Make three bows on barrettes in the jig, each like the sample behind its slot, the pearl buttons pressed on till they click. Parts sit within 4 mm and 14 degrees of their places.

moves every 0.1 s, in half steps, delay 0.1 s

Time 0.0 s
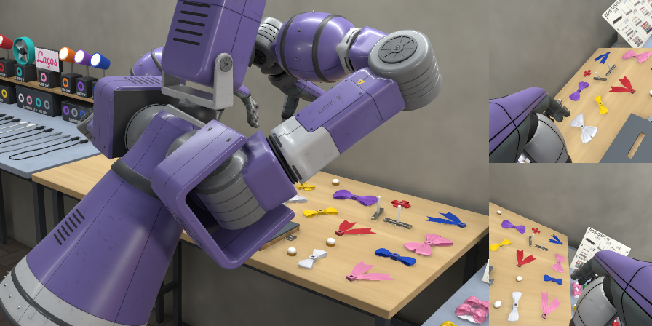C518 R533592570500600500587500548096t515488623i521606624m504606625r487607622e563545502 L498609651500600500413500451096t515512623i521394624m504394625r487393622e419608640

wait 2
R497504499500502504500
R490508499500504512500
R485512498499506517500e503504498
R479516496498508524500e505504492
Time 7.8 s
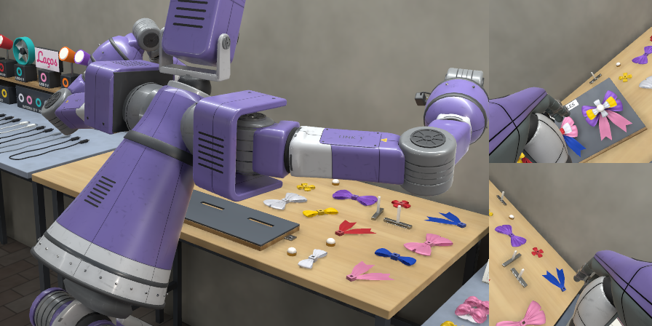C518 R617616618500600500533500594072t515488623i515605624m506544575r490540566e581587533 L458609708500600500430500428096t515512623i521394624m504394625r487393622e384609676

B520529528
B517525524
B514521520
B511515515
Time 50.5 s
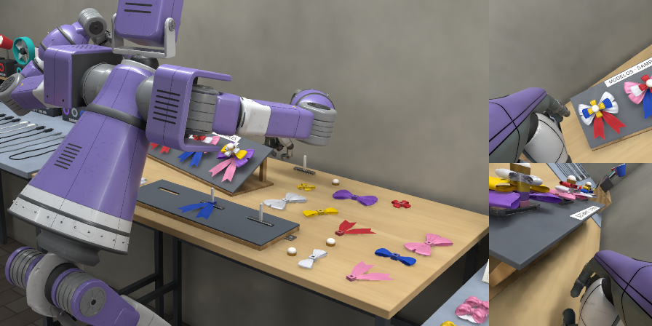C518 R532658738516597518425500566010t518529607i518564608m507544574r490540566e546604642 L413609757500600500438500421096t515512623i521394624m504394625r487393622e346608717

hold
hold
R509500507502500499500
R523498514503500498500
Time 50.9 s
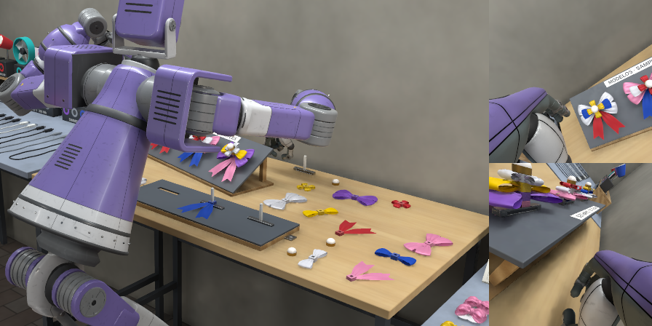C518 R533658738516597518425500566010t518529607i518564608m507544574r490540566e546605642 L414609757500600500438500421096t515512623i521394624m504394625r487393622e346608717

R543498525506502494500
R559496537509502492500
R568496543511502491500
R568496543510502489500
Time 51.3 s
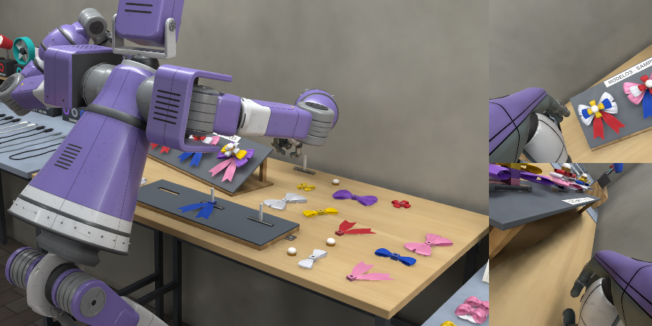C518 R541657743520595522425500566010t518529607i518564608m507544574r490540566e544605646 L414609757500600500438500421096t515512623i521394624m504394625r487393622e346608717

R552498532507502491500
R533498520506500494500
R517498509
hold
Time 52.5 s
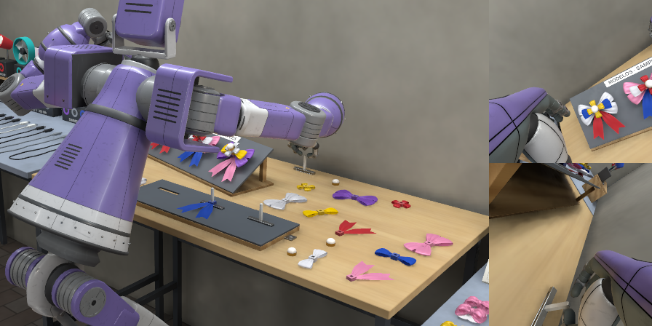C518 R553660748524593529423500564010t518529607i518564608m507544574r490540566e540607651 L414609757500600500438500421096t515512623i521394624m504394625r487393622e346608717

R501514497
R500510500
R500506500
hold
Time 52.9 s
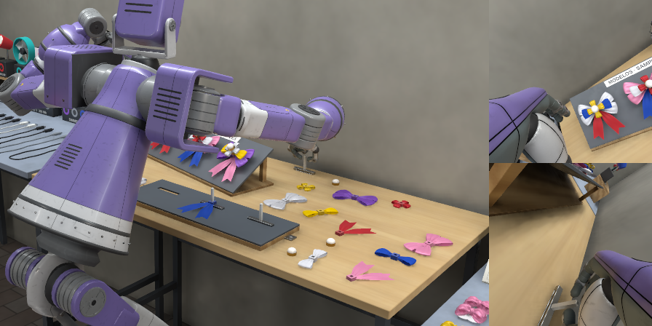C518 R553662747524593529423500564010t518529607i518564608m507544574r490540566e540608651 L414609757500600500438500421096t515512623i521394624m504394625r487393622e346608717

hold
Rt500503500i500497500
Rt500505500i501495500
hold
Ri501495500
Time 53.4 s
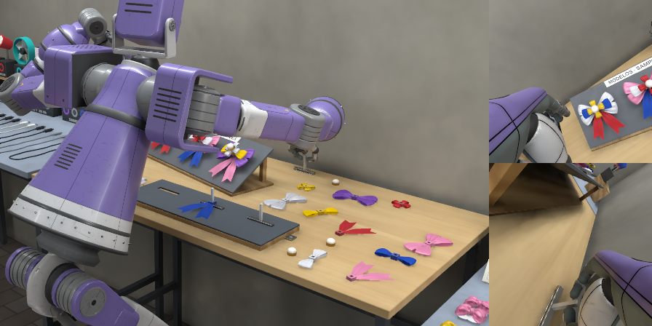C518 R553662747524593529423500564005t518532607i518561608m507544574r490540566e540609651 L414609757500600500438500421096t515512623i521394624m504394625r487393622e346608717

Rt500502500i500495500
Ri500495500
Rt500502500i500495500
Rt500503500i501495500
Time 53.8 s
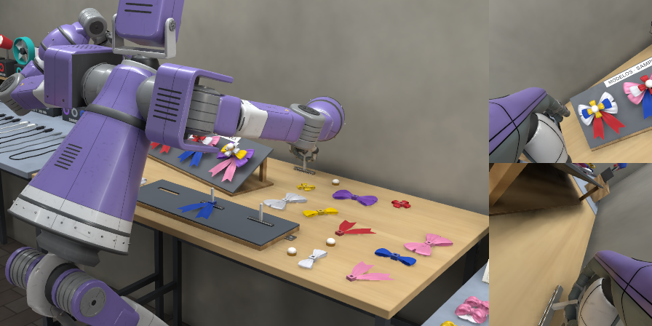C518 R553662747524593529423500564000t518535607i519555608m507543574r490540566e540609651 L414609757500600500438500421096t515512623i521394624m504394625r487393622e346608717

Rt500501500i500498500
Rt501503497i501497497m500500499r500500499
Rt501507495i501493495m500500497r500500497
Rt501510493i502490493
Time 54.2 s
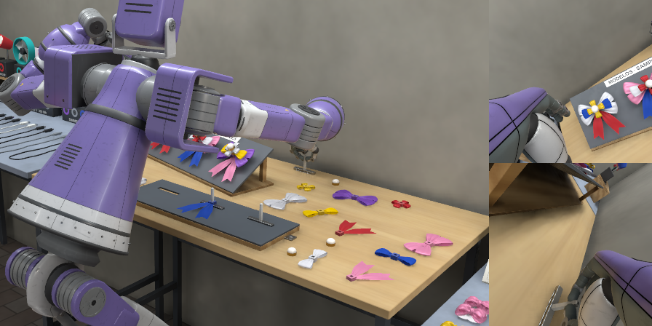C518 R553662747524593529423500564000t518536606i519553608m507544574r490540565e540608651 L414609757500600500438500421096t515512623i521394624m504394625r487393622e346608717

Rt501509495i502491495m500500497r500500497
Rt501510495i502490494m500500497r500500497
Rm500500497
Rm500500497r500500497
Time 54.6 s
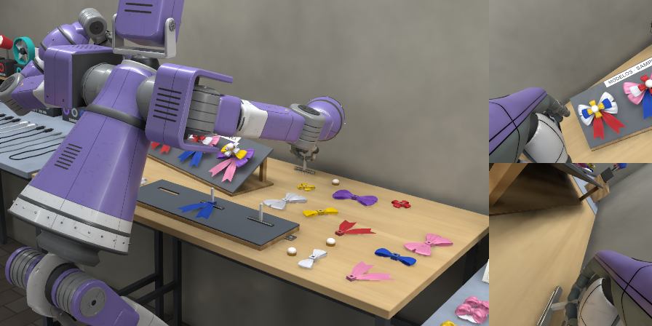C518 R553662747524593529423500564000t518537606i519553607m507544570r490540561e540609651 L414609757500600500438500421096t515512623i521394624m504394625r487393622e346608717

Rm500500497r500501497
hold
Rm500500497r500501498
R500498500
R500486500m500500497r500501498
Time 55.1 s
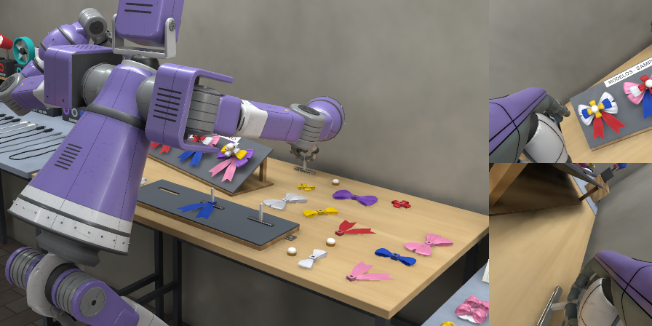C518 R553662747524593529423500564000t518537606i520553608m507544566r490541558e540609651 L414609757500600500438500421096t515512623i521394624m504394625r487393622e346608717

R497470499e511478496
R491442496498500501500
R480418491497500502500m500501499r500501499
R461404482494498506500
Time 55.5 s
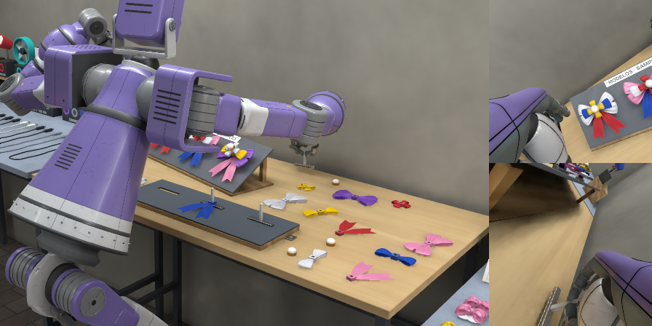C518 R552653747524593528423500564000t518537606i520553608m507544563r490542556e543602649 L414609757500600500438500421096t515512623i521394624m504394625r487393622e346608717

R441406472492498507500
R425412464489500509500e523452468
R414422458487500510500e519452473
R417436459487498510500
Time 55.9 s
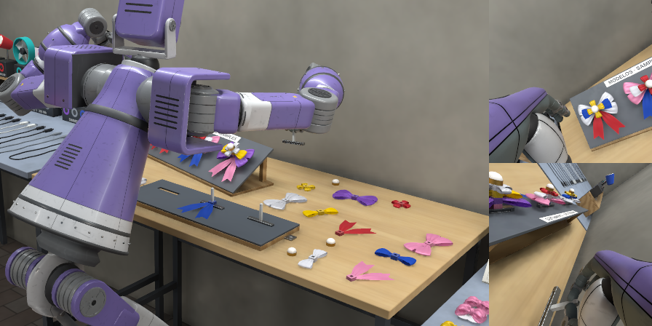C518 R540636741520595524423500564000t518537606i520553608m507545562r490543555e547595644 L414609757500600500438500421096t515512623i521394624m504394625r487393622e346608717

R426446465489498509500
R445462475492500507500
R467476485496500505500
R487490494
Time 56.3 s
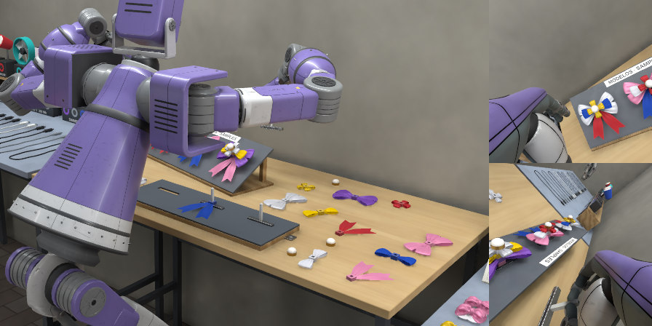C518 R525624734515597517423501563000t518537606i520553608m507545562r490543555e549588641 L414609757500600500438500421096t515512623i521394624m504394625r487393622e346608717

hold
R500500500498500501500
hold
hold
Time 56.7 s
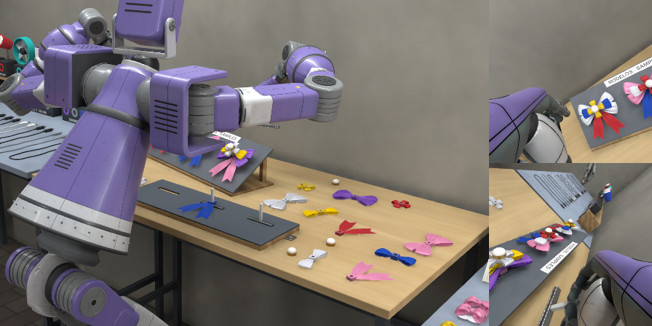C518 R523623733513598516422500563000t518537606i520553608m507545562r490543555e549588641 L414609757500600500438500421096t515512623i521394624m504394625r487393622e346608717

B499500500
B492502500
B479506500
B464511501
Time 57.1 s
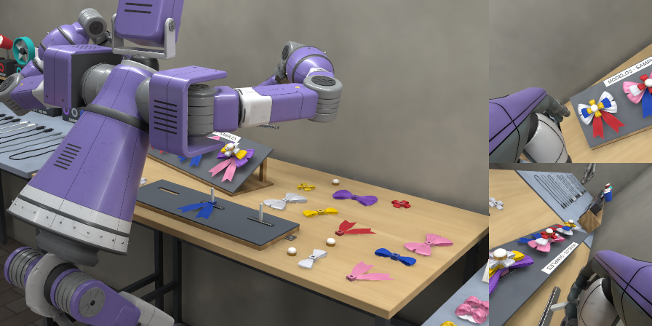C518 R522624732513598515422500563000t518537606i520553608m507545562r490543555e548588640 L413609756500600500438500421096t515512623i521394624m504394625r487393622e345608716

B452514501
B445516501
B445516501
B450515501
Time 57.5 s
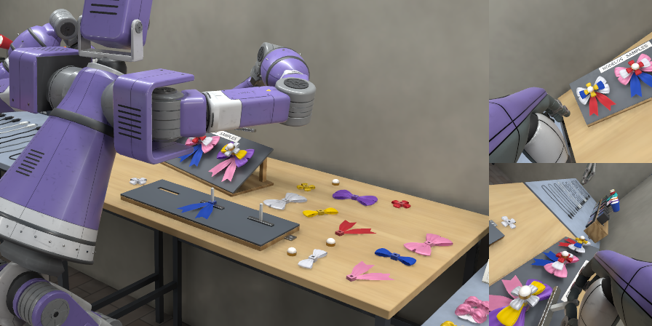C518 R503623719513598516422500563000t518537606i520553608m507545562r490543555e532588629 L394609743500600500438500421096t515512623i521394624m504394625r487393622e329608704

B458513501
B470509500
B485504500
hold
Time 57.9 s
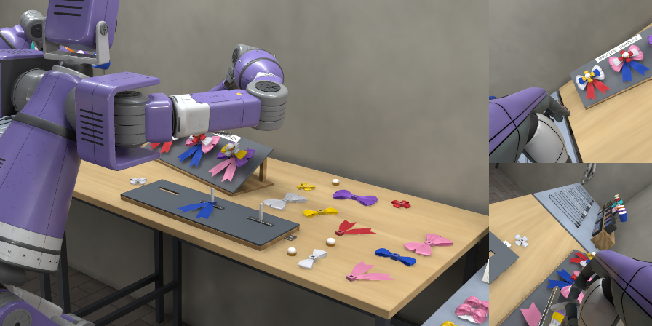C518 R488623709514598516422501563000t518537606i520553608m507545562r490543555e516588618 L379608732501600500439500421096t515512623i521394624m504394625r487393622e312608693

hold
hold
hold
hold
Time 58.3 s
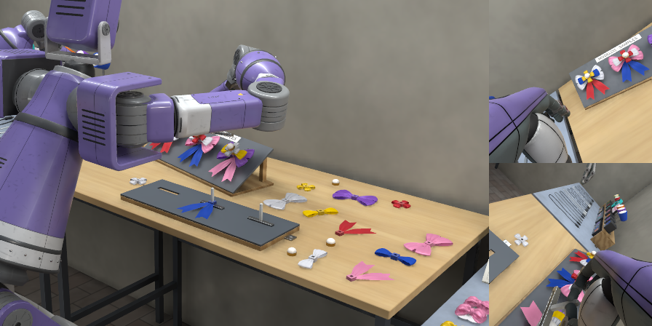C518 R490623710513598516422500563000t518537606i520553608m507545562r490543555e516588618 L380609733500600500439500421096t515512623i521394624m504394625r487393622e312608693

hold
hold
hold
R491504496498500501500
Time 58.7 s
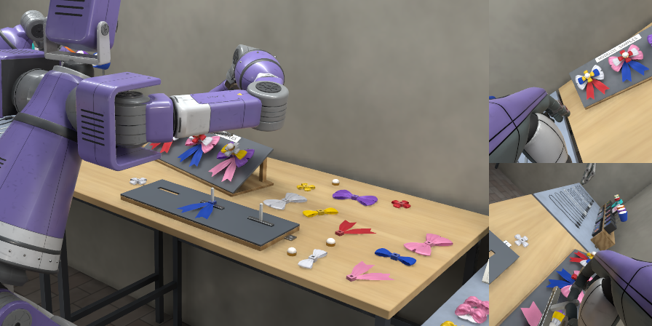C518 R489623709513598516422500563000t518537606i520553608m507545562r490543555e515588618 L380609733500600500439500421096t515512623i521394624m504394625r487393622e312608692

R482512490
R465522481496500505500
R449532473492500507500
R433542466491500508500
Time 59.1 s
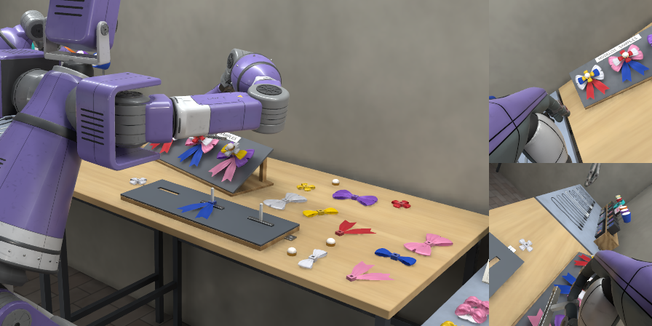C518 R482627706510599513422500563000t518537606i520553608m507545562r490543555e516590616 L380609733500600500439500421096t515512623i521394624m504394625r487393622e312608692

R420550460489498509500e504518491
R417552459489498509500
R420556460489500509500t502509496
R435554466491500508500
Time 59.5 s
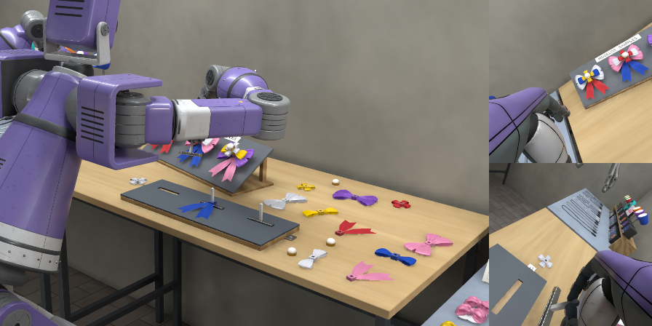C518 R465639697504600505422500562000t518537606i520553608m507545562r490543555e516595616 L380609733500600500439500421096t515512623i521394624m504394625r487393622e312608693

R451554473492498507500
R470558485
R487560494e496524500
R497548499
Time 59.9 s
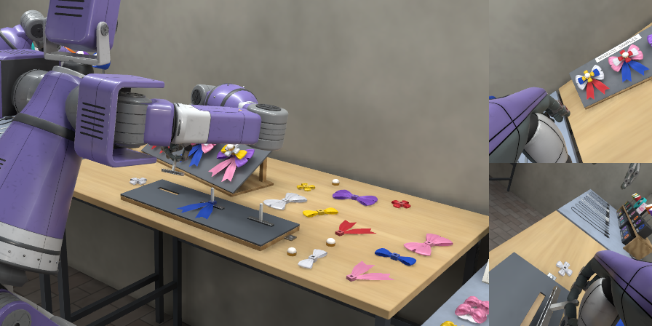C518 R458651693501600501421500562000t518536606i520553608m507545562r490543555e515601616 L380609733500600500439500421096t515512623i521394624m504394625r487393622e312608693

R501530502
R500514500
R500504500
hold
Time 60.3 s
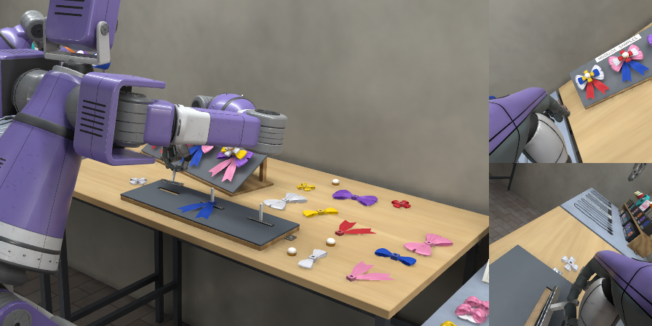C518 R458655693501600502421500562000t518536606i520553608m507545562r490543555e515602616 L380609733500600500439500421096t515512623i521394624m504394625r487393622e312608692

hold
R495504496501502495500
R489506493502504492500
R486508492503504493500
R489510493503502493500
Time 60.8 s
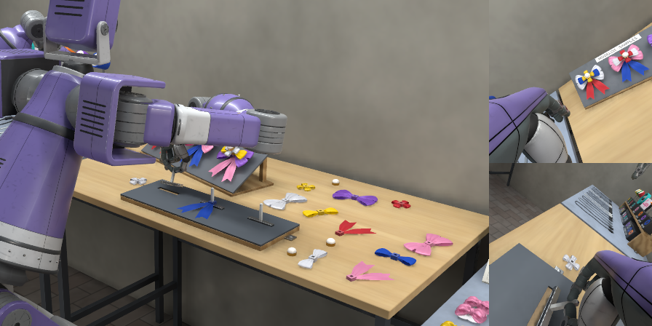C518 R456656692505600503422502563000t519536606i520553608m507545562r490543555e515602616 L380609733500600500439500421096t515512623i521394624m504394625r487393622e312608692

R494512494
R499510498501500497500
R501508502
R502506503
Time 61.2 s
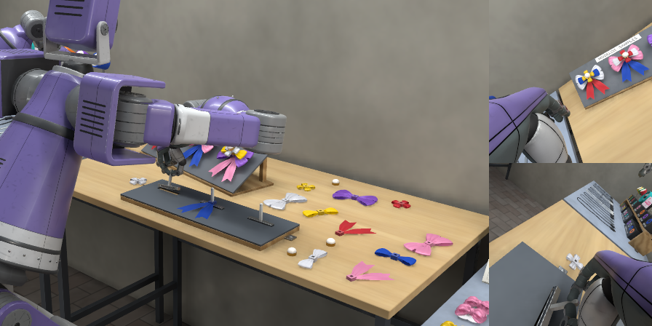C518 R455658691508600504423504564000t519536606i520553608m507545562r490543555e515603616 L380609733500600500439500421096t515512623i521394624m504394625r487393622e312608692

R502504503502500499500
R503502501505500497500
R498500497511498491500
R494500494519498484500
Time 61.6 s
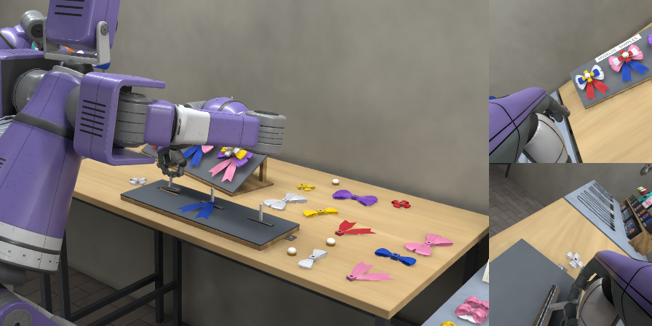C518 R456659692510599506423504564000t519536606i520553608m507545562r490543555e515603616 L380609733500600500439500421096t515512623i521394624m504394625r487393622e312608692

R491498493524496481500
R490498492525496480500
R489500493526496482500
R490502495527496486500
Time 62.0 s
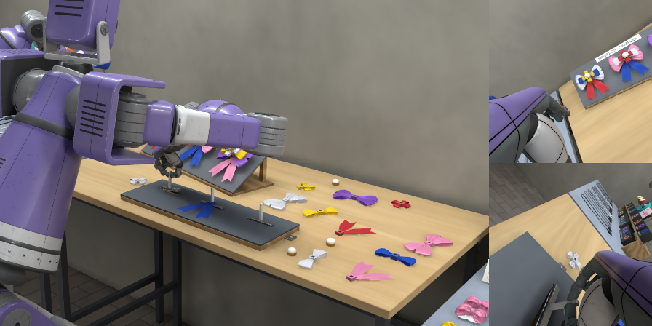C518 R455658691521595521422504562000t519536606i520553608m507545562r490543555e516604614 L380609733500600500439500421096t515512623i521394624m504394625r487393622e312608692

R497504495524498497500e505520474
R503506493519500508500
R504506495512500509500
R504504495507500508500
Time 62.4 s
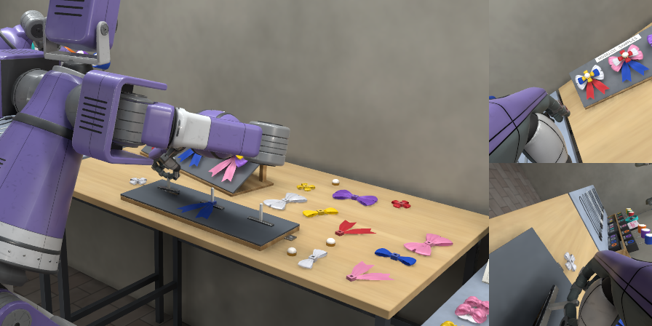C518 R454659690524590537421496561000t519536606i520553608m507545562r490543555e517608608 L380609733500600500439500421096t515512623i521394624m504394625r487393622e312608692

hold
R500500500501500502500
R500500500
hold
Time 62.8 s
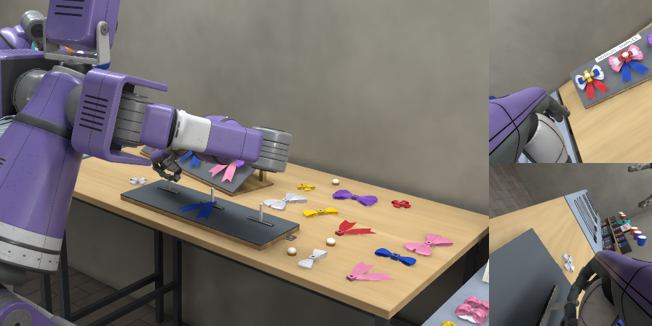C518 R454659690521589540421491561000t519536606i520553608m507545562r490543555e517610605 L380609733500600500439500421096t515512623i521394624m504394625r487393622e312608692

Rt501507497i501492495
Rt500502499i500497498
Rt500499500i500501500
Rt500498500
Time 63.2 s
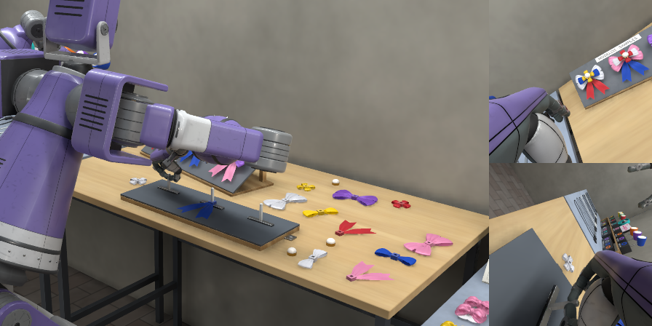C518 R454659690521589540421491561000t518536606i519553608m507545562r490543555e517610605 L380609733500600500439500421096t515512623i521394624m504394625r487393622e312608692

Rt500498500i500502500
Rt500497500i500502500
Rt500494501i499508500m500500502r500499502
Rt500492501i499511500m500499506r500499505
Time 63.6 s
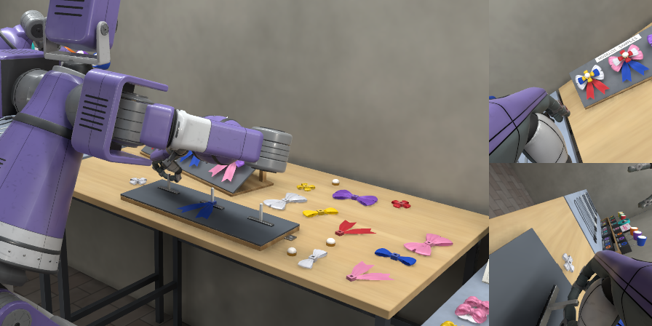C518 R454659690521589540421491561004t518532606i519557608m507545563r490543556e517610605 L380609733500600500439500421096t515512623i521394624m504394625r487393622e312608692

Rt500496500m500500507r500498508
Rt499499500i499505500m500500506r500498507
Rm500500506r500499505
Rr500499503
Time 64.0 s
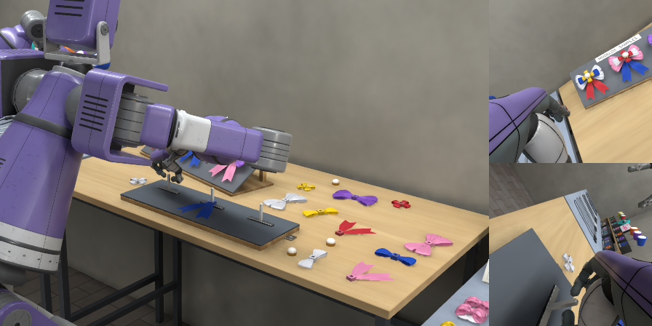C518 R454659690521589540421491561012t518528607i518566608m507544571r490540564e517610605 L380609733500600500439500421096t515512623i521394624m504394625r487393622e312608692

hold
Rm499500502
hold
R500498500t500499500i500501500
R500488500
R502476499
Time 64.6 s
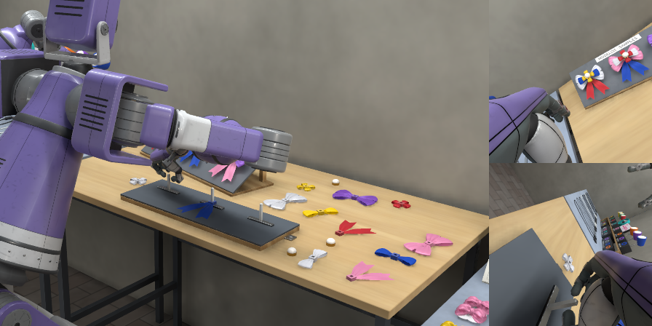C518 R454658690521589540421491561013t517527607i518567608m506544574r490540566e517609605 L380609733500600500439500421096t515512623i521394624m504394625r487393622e312608692

R509466499498508501500
R521462497498518501500
R540468492497532502500
R556482488493546504500
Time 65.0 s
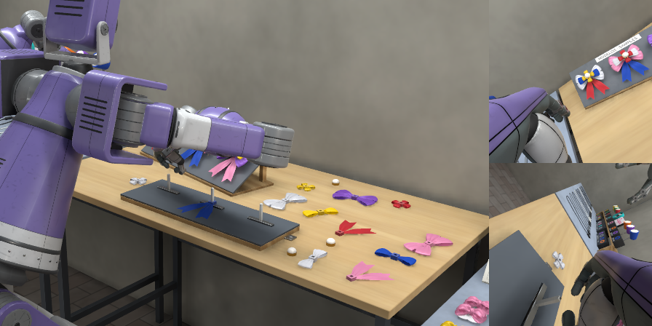C518 R459651689525590536430491571013t517527607i518567608m506544575r490540566e519606604 L380609733500600500439500421096t515512623i521394624m504394625r487393622e312608692

R568496485492556507500
R576504482493562509500e503506475
R581508479493564509500e505504474
R583510478495564508500e503506475
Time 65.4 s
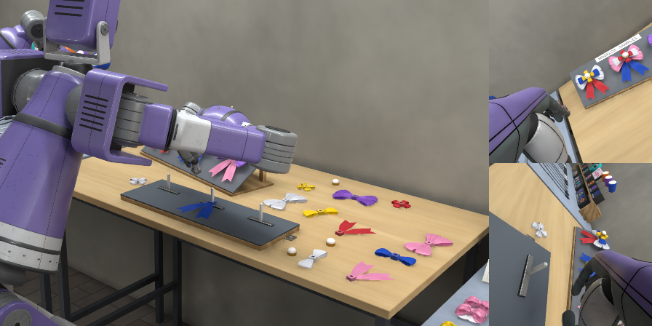C518 R475651684531593518468492594013t517527607i518567608m506544575r490540566e520608598 L380609733500600500438500421096t515512623i521394624m504394625r487393622e312609692

R580510478496562509500e502506476
R583510476496564509500
R582510474499564510500
R585510470501566509500
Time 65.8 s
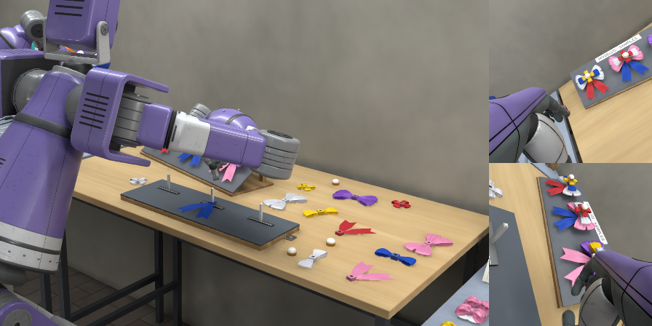C518 R490653679530595503509494599013t517527607i518567608m506544575r490540566e520609594 L380609733500600500439500421096t515512623i521394624m504394625r487393622e312608692

R583510467501562509500
R583508464502564511500e503496475
R582508462503562510500
R580508459504562507500
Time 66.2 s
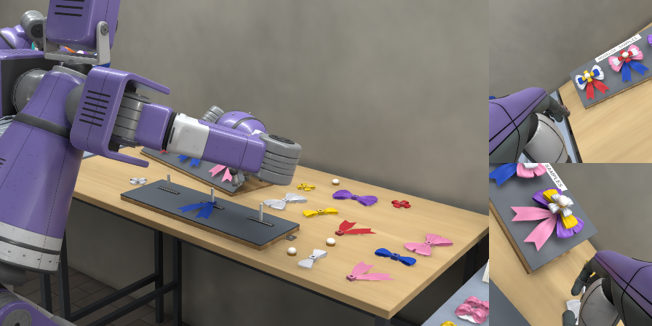C518 R510655670520598492558495581013t517527607i518567608m506544575r490540566e521609586 L380609733500600500439500421096t515512623i521394624m504394625r487393622e312608692

R578510455504564507500
R577510454507562508500
R575510450509562507500e501494474
R575510446508562505500
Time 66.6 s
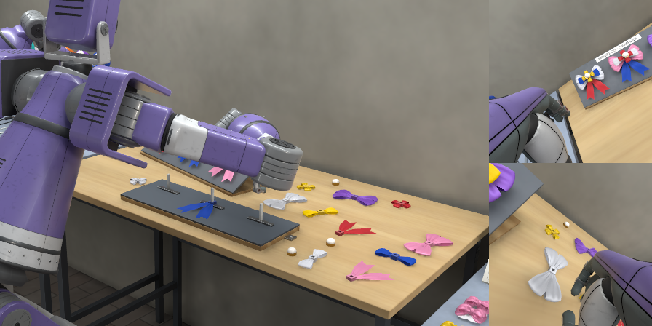C518 R524657662510599490586496551013t517527607i518567608m506544575r490540566e520610582 L380609733500600500439500421096t515512623i521394624m504394625r487393622e312608692

R572508445508562505500
R568510445509562504500
R567510444511564503500
R564510443510562501500
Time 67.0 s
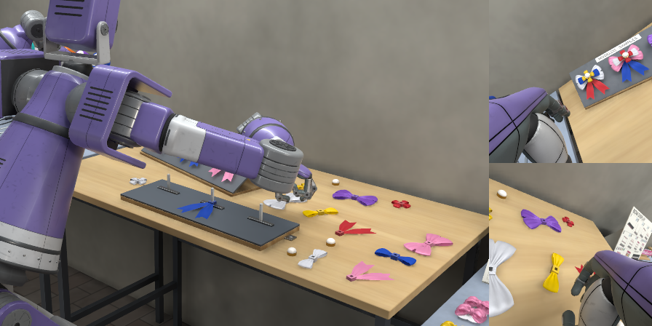C518 R541660649502600495600498500013t517527607i518567608m506544575r490540566e520609575 L380609733500600500439500421096t515512623i521394624m504394625r487393622e312608692

R562510440509564499500e500496484
R558510442511564498500e499496487
R557510443510564497500e498498489
R554510442509560495500
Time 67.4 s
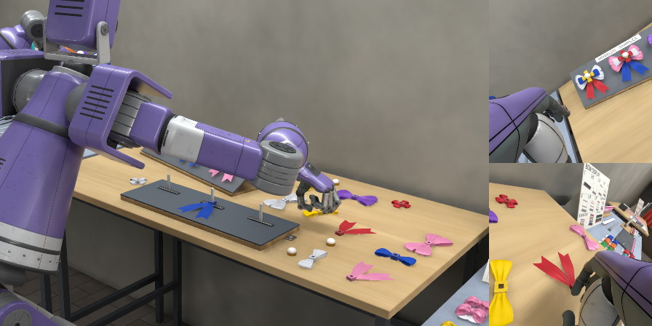C518 R552662638501600501592499460013t517527607i518567608m506544575r490540566e520609572 L380609733500600500439500421096t515512623i521394624m504394625r487393622e312608692

R546508449509554495500
R540506457507548496500
R526506470503534498500
R516504481501522497500
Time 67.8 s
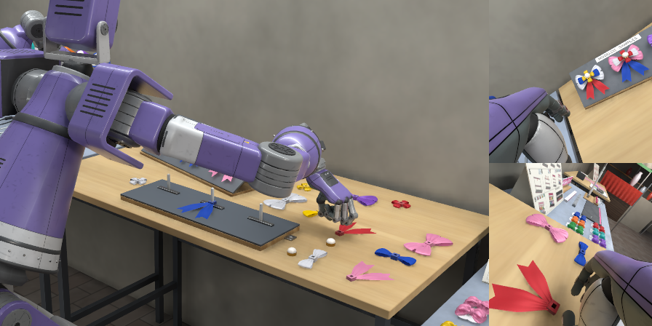C518 R562664627505600505568500427013t517527607i518567608m506544575r490540566e519609571 L380609733500600500439500421096t515512623i521394624m504394625r487393622e312608692

hold
R502500499
hold
hold
hold
